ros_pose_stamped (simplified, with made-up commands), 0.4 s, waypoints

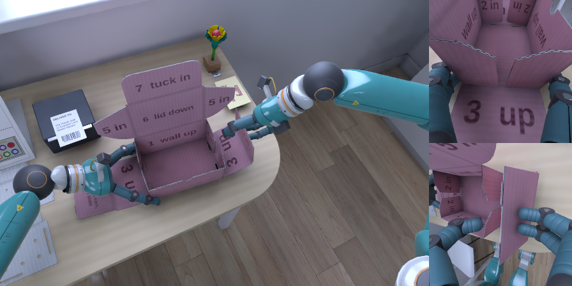R 519 -147 113, 19 49 -85, 3 -87 -50, 44, tips 0 -31 129, 12 30 131, -12 30 131. L 543 73 26, -5 -90 -43, -100 5 2, 126, tips 0 78 145, 12 -70 148, -12 -67 147. Base. Camera 238 109 746, 39 -27 -88, -40 -91 11
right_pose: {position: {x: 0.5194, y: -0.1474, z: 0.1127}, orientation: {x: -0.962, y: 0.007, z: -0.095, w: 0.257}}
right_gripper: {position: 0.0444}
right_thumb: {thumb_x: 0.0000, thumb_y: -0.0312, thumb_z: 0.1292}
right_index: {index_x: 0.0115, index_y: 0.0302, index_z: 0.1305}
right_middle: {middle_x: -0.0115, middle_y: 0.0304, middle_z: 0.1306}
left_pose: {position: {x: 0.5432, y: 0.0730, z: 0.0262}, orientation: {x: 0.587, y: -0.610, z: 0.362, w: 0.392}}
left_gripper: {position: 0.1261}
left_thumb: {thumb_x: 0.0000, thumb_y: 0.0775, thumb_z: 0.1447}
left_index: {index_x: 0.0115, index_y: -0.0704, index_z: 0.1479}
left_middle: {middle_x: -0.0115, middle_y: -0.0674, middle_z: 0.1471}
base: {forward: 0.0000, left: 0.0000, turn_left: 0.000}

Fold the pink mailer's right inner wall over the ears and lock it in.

right_pose: {position: {x: 0.5221, y: -0.0449, z: 0.1255}, orientation: {x: -0.934, y: -0.014, z: -0.132, w: 0.330}}
right_gripper: {position: 0.0437}
right_index: {index_x: 0.0115, index_y: 0.0291, index_z: 0.1306}
right_middle: {middle_x: -0.0115, middle_y: 0.0291, middle_z: 0.1307}
left_pose: {position: {x: 0.5435, y: 0.0727, z: 0.0261}, orientation: {x: 0.587, y: -0.609, z: 0.362, w: 0.391}}
left_gripper: {position: 0.1123}
left_thumb: {thumb_x: 0.0000, thumb_y: 0.0727, thumb_z: 0.1466}
left_index: {index_x: 0.0115, index_y: -0.0657, index_z: 0.1490}
left_middle: {middle_x: -0.0115, middle_y: -0.0662, middle_z: 0.1474}
base: {forward: 0.0002, left: 0.0000, turn_left: 0.000}
